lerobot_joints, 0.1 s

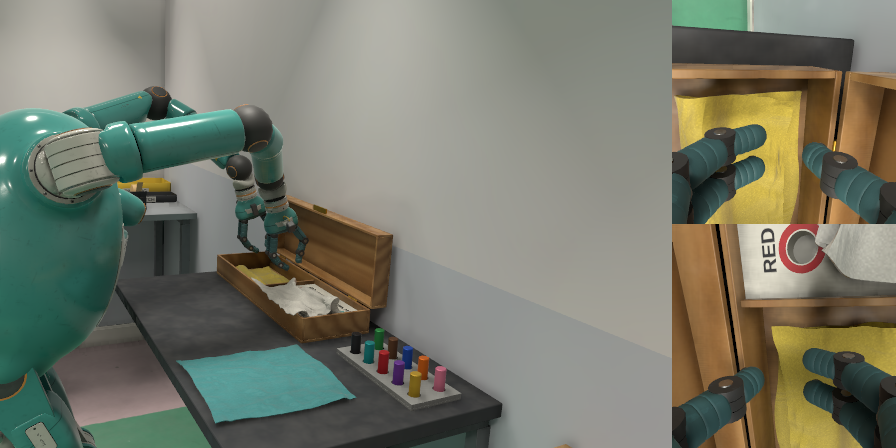R joints 118 24 -110 74 -82 55 73, 578 30 96, 30 1 -95, -95 0 -30, 25, tips 0 -22 145, 12 20 147, -12 20 147. L joints 117 60 -120 96 -88 44 59, 575 232 92, 31 0 -95, 95 -1 31, 23, tips 0 21 146, 12 -19 146, -12 -20 146. Torso joints 461. Base. Camera -86 -1373 508, 48 85 -19, 88 -48 6
{"right_j1.pos": 117.8, "right_j2.pos": 23.9, "right_j3.pos": -110.2, "right_j4.pos": 73.7, "right_j5.pos": -81.8, "right_j6.pos": 54.6, "right_j7.pos": 73.4, "right_grip.pos": 19, "right_thumb_x.pos": 0.0, "right_thumb_y.pos": -21.5, "right_thumb_z.pos": 145.3, "right_index_x.pos": 11.5, "right_index_y.pos": 20.1, "right_index_z.pos": 146.6, "right_middle_x.pos": -11.5, "right_middle_y.pos": 20.0, "right_middle_z.pos": 146.7, "left_j1.pos": 116.5, "left_j2.pos": 60.1, "left_j3.pos": -120.4, "left_j4.pos": 95.9, "left_j5.pos": -88.2, "left_j6.pos": 44.5, "left_j7.pos": 58.8, "left_grip.pos": 18, "left_thumb_x.pos": 0.0, "left_thumb_y.pos": 20.6, "left_thumb_z.pos": 145.7, "left_index_x.pos": 11.5, "left_index_y.pos": -19.4, "left_index_z.pos": 146.3, "left_middle_x.pos": -11.5, "left_middle_y.pos": -19.8, "left_middle_z.pos": 146.3, "t1.pos": 461.4, "forward.pos": 0.0, "left.pos": 0.0, "turn_left.pos": 0.0}

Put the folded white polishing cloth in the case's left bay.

{"right_j1.pos": 118.5, "right_j2.pos": 24.4, "right_j3.pos": -109.9, "right_j4.pos": 74.5, "right_j5.pos": -81.5, "right_j6.pos": 55.1, "right_j7.pos": 73.6, "right_grip.pos": 19, "right_thumb_x.pos": 0.0, "right_thumb_y.pos": -21.4, "right_thumb_z.pos": 145.3, "right_index_x.pos": 11.5, "right_index_y.pos": 19.8, "right_index_z.pos": 146.4, "right_middle_x.pos": -11.5, "right_middle_y.pos": 19.9, "right_middle_z.pos": 146.8, "left_j1.pos": 117.4, "left_j2.pos": 60.7, "left_j3.pos": -120.1, "left_j4.pos": 96.7, "left_j5.pos": -87.8, "left_j6.pos": 45.3, "left_j7.pos": 58.7, "left_grip.pos": 19, "left_thumb_x.pos": 0.0, "left_thumb_y.pos": 20.9, "left_thumb_z.pos": 145.7, "left_index_x.pos": 11.5, "left_index_y.pos": -20.5, "left_index_z.pos": 146.4, "left_middle_x.pos": -11.5, "left_middle_y.pos": -20.5, "left_middle_z.pos": 146.5, "t1.pos": 461.4, "forward.pos": 0.0, "left.pos": 0.0, "turn_left.pos": 0.0}
